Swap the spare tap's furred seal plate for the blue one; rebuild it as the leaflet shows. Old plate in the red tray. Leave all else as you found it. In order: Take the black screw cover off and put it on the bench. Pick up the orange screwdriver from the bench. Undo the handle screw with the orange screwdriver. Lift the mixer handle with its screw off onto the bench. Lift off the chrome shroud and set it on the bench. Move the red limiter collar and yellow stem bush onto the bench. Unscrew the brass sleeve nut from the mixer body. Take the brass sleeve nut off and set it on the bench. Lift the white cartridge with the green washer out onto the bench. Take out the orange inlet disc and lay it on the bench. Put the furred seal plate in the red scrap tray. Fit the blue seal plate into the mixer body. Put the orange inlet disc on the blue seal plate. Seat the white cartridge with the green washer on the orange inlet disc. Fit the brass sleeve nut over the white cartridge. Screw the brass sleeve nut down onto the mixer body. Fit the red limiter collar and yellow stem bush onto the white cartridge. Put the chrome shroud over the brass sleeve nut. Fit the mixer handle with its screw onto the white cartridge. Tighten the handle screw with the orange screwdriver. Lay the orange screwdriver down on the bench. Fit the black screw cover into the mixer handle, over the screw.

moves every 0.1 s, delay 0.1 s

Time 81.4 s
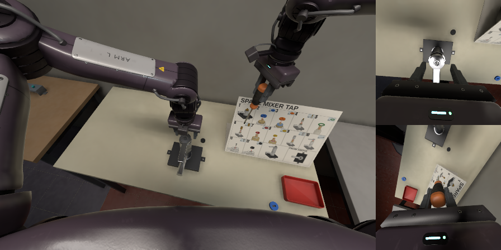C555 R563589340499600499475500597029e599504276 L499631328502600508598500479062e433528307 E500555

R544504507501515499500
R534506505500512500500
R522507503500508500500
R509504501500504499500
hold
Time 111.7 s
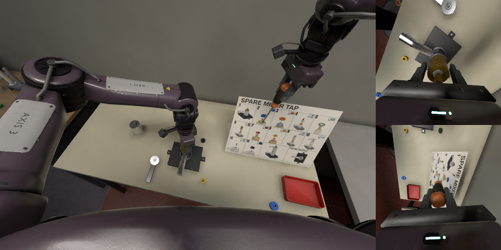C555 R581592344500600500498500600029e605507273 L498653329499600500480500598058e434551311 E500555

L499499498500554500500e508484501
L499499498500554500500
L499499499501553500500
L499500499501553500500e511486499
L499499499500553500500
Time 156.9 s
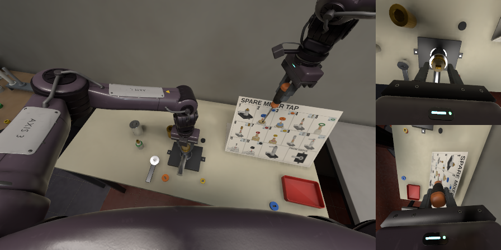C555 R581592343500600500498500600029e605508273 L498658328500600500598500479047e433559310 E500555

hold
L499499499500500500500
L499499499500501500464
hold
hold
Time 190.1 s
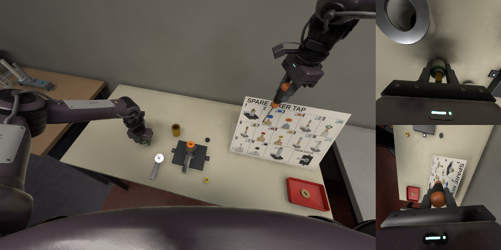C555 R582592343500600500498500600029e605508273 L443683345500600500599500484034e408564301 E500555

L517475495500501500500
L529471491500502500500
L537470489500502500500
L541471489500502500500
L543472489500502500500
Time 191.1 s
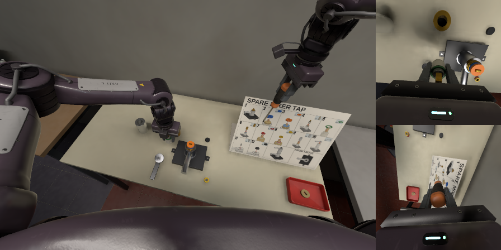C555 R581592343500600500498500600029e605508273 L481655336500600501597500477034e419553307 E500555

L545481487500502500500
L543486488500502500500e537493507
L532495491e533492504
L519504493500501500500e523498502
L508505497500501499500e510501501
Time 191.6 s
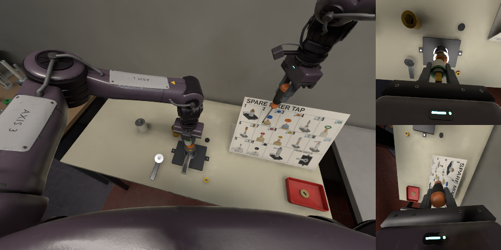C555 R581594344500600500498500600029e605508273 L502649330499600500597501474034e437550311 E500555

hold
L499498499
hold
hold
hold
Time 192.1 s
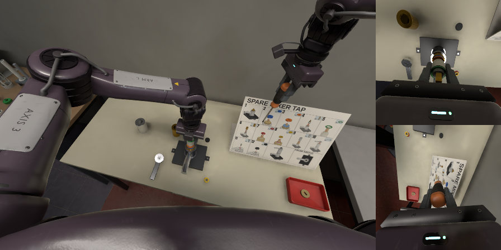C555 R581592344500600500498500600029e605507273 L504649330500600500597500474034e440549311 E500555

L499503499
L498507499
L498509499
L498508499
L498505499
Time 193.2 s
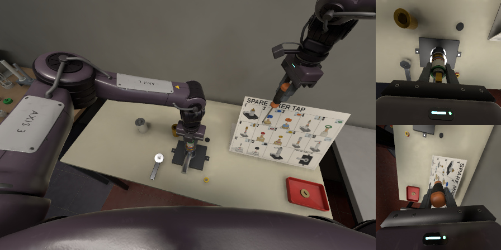C555 R581593344500600500498500600029e605508273 L504653331500600500597500474034e440551312 E500555

hold
L498501499500496500500
L498501499500494500500
L498501498500501500500
L498499498500508500500
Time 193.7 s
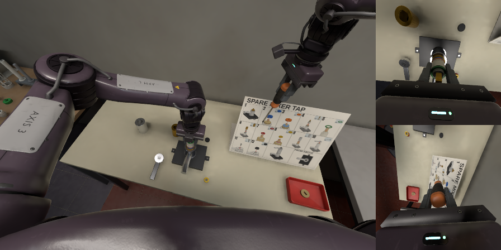C555 R581593344500600500498500600029e605508273 L504653330500600500598500478034e440552311 E500555

L498498497500508500500
L499498497
L499498497500497500500
L500498497500492500500
L500498498
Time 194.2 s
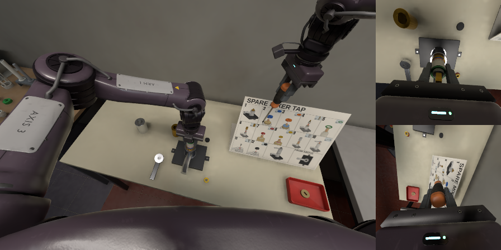C555 R581592343500600500498500600029e605507272 L504653330500600501597500475034e440551311 E500555

L500499498499501500500
L500499499500507500500
L499499499500509500500
L499499499500503500500
L499499499500497500500
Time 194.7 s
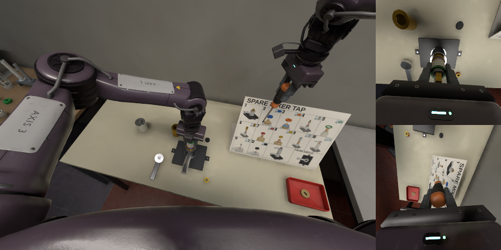C555 R581592343500600500498500600029e605508273 L504653330499600500596501471034e441551311 E500555

hold
hold
hold
L499499498
hold
L499500498
L499501498
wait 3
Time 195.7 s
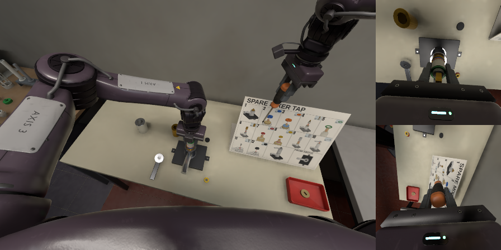C555 R581592344500600500498500600029e605508273 L504653330499600500596501474034e441551311 E500555

L499501498500500499513
hold
L499501498500500500500
hold
hold
hold
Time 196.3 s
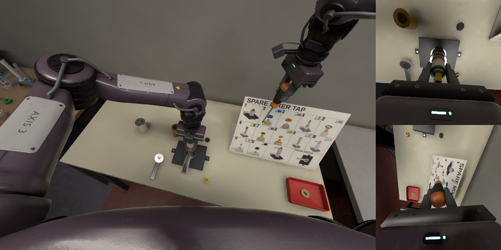C555 R581593344500600500498500600029e605508273 L504653330499600500596501474042e440552311 E500555

L498495499
L498487499
L499480499
L499477499
L499475499e500483499
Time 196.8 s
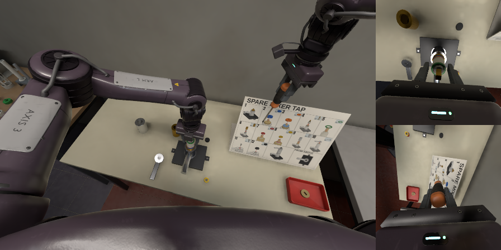C555 R581592344500600500498500600029e605508273 L504649330500600500596501474047e439549311 E500555

L499475499e502476498
L498475501500497500500e501479498
L496476504500493500500e499486498
L490487513500485500515e497497499
L482505525499475500500e495510501
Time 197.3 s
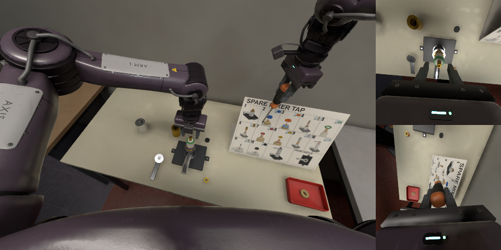C555 R581593344500600500498500600029e605508273 L503636331499600501598501479047e438539310 E500555

L478520533499468500500e496517502
L478527535500466500500
L478531533501466500500
L479532531501466500500
L481533529501466500500
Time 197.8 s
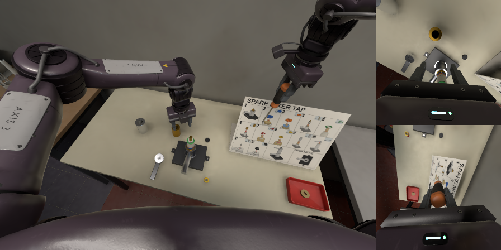C555 R581593344500600500498500600029e605508273 L493646348499600499593501536062e436548311 E500555

L482534527501467500500
L485531521501472500500
L490523514501479500500
L495514507501488500500
L497505501501495500500
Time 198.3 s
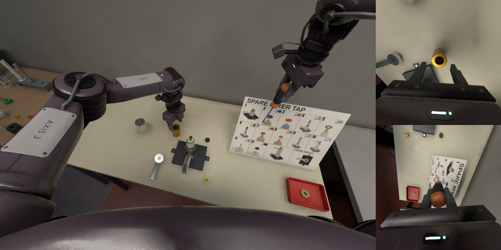C555 R581593343500600500498500600029e605508272 L485663362500600499560501580062e441562310 E500555

hold
hold
hold
L499499499
hold
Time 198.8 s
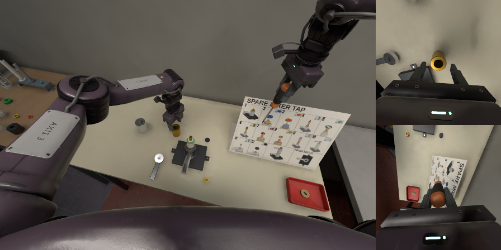C555 R581593343500600500498500600029e605508273 L484665363500600500556500583062e442563310 E500555

hold
hold
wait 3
L498499498
hold
hold
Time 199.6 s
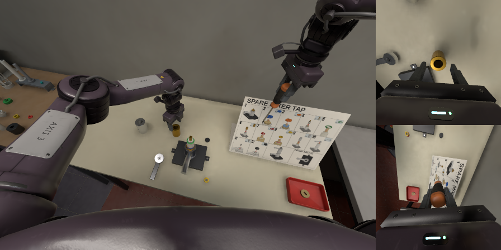C555 R581593343500600500498500600029e605508273 L484665363500600500556500583062e442563310 E500555

hold
L499507498
L499515498
L499522498
L498524498
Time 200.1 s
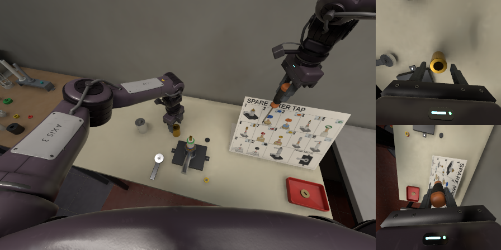C555 R581593343500600500498500600029e605508273 L484669363500600500556500583062e443566310 E500555

L499520498
L499512499
L499505498
hold
hold
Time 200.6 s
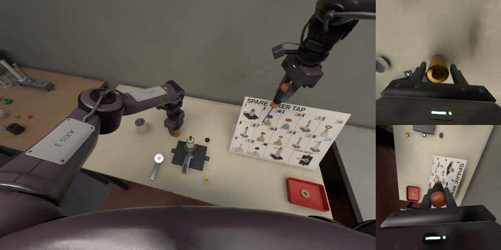C555 R581593343500600500498500600029e605508273 L484677363500600500556500583062e447571309 E500555

L498499498500500500460
L499499498500500500460
L499499498500500500460
hold
L499499498500500500460
L499499498500500500490
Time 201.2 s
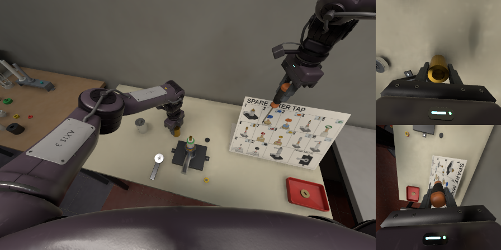C555 R581593343500600500498500600029e605508273 L484677363499600500556501583046e448571309 E500555

L499499498500500500490
L499499498500500500490
hold
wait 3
L499489497500497500500
L499477497500493500500
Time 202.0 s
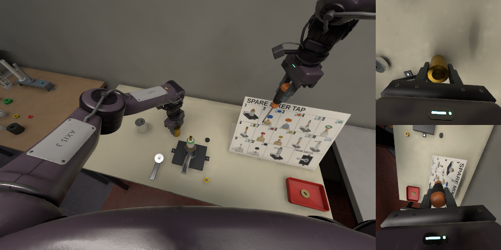C555 R581593343500600500498500600029e605508273 L484677363499600499556501583046e448571308 E500555

L499463496500482500500
L502452492500471499500
L505446488500465499500e483472504
L508446483500463500500e489462503
Re497501504 L512450477500462500500e493460502
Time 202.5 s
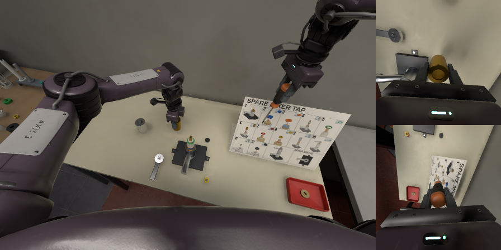C555 R581593343500600500498500600029e605508272 L486654359500600500512500599046e437561310 E500555

Re497501504 L515454471499462500500e496461500
L518458467499462500500e502462498
L520462463499462500500e504462496
L521469459499463500500e506466495
L522476458500465500500e511475496
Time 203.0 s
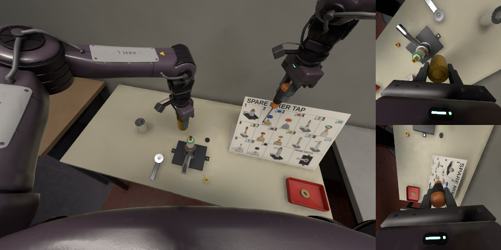C555 R581593343500600500498500600029e605508273 L496631343500600500443500582046e434539310 E500555

L518488465500472500500e510488498
L513498476499480499500e507501501
L506502488499489499500e505505502
hold
hold
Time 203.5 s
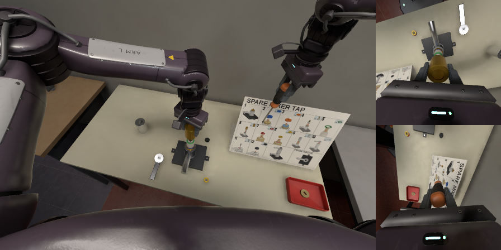C555 R581593344500600500498500600029e605508273 L503628330500600500416500554046e437533309 E500555

hold
hold
L500504498
L500510498
L499515498
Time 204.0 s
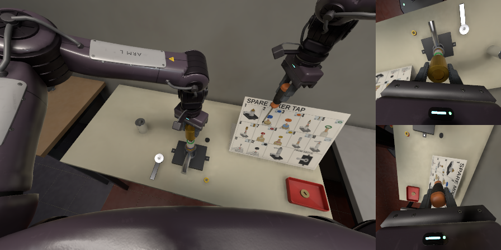C555 R581593344500600500498500600029e605508273 L504629330500600500416500555046e437534309 E500555

L498517499
L499518499
L499519498
L498522498
L499525499e507512502
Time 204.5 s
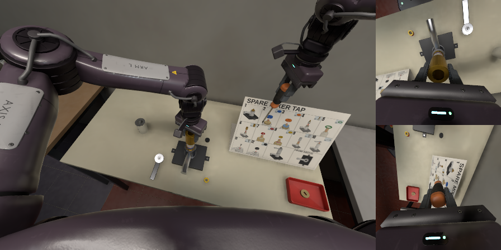C555 R581593343500600500498500600029e605508273 L504640330500600500416500555046e438540310 E500555

L499525499
L499522499
L499515498
L499509498
hold
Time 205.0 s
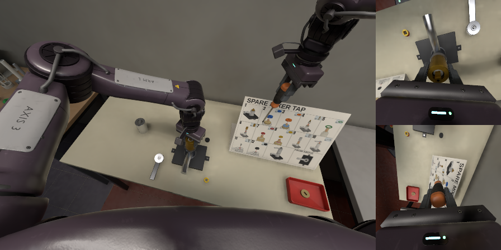C555 R581592343500600500498500600029e605508273 L504652330500600500416500555046e441546311 E500555

L499501499
hold
hold
L499501499500524500500
L499501499500548500500e511486499
L499501499500556500500
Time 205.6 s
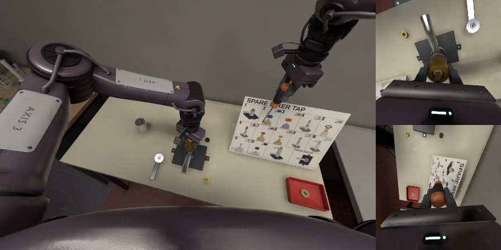C555 R581592344500600500498500600029e605508273 L504652330500600500425500566046e442546311 E500555

L499501499500557500500
L499501499500558500500e515483497
L499501499500558500500e512489498
L500501498500557500500
L500501498500557500500e503500500
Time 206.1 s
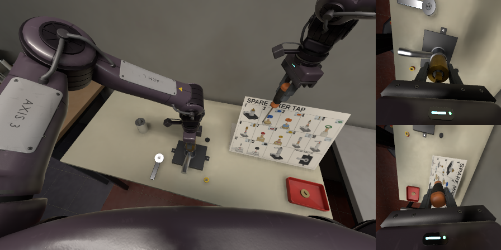C555 R581593344500600500498500600029e605508273 L504652331500600500523500597046e447537310 E500555

L500501498500557500500e500505501
L500500498500557500500e500505501
L499500497500558500500
L499500497500558500500e503500500
L499500497500557500500e500505501
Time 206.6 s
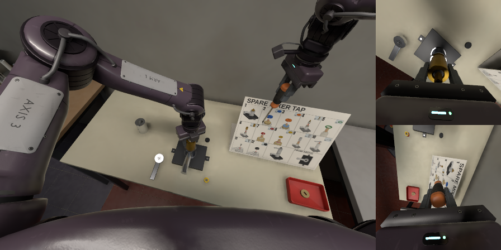C555 R581593344500600500498500600029e605508273 L504652330500600500597500526046e448536310 E500555

L499500497500557500500e501502500
L499500497500557500500e504500500
L499500497500556500500e503500500
L498500497500557500500e500504501
L498500497500557500500e501502500
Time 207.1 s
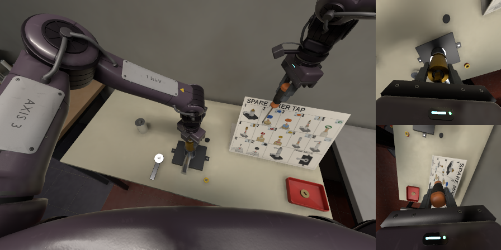C555 R581593343500600500498500600029e605508273 L504653330500600500568500427046e448536310 E500555

L498500497500556500500e503500500
L498500497500557500500e503501500
L497500498500557500500e502501500
L497500498500557500500e502502500
L497500498500556500500e502500500
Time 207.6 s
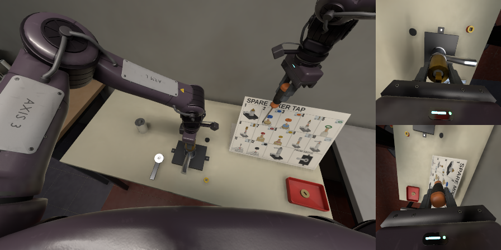C555 R581593343500600500498500600029e605508273 L504652330500600500467500406046e448535310 E500555

L497501498500553500512
L498501499500533500500
L498501499
L498501499500501500500
hold
